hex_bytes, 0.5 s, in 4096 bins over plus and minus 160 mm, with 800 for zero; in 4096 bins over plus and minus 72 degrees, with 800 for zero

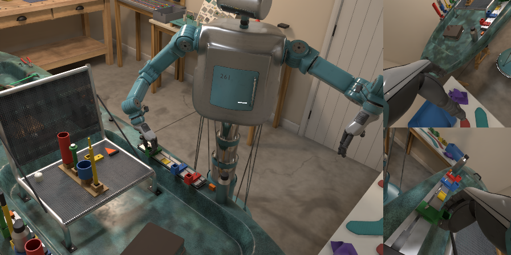R -129 1028 1338, 2 100 1, 70 -1 -72, 22, tips 15 27 124, 24 63 126, 6 65 125. L 613 712 1022, 25 95 18, 76 -31 57, 96, tips 15 12 123, 21 -106 124, 4 -106 125. Base. Camera 1066, 4 55 83, 100 -6 0

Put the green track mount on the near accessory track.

7FF802809800800800BDF7E371883E81389582480485F81E800800800800800800000800800800800800800800800800800800800
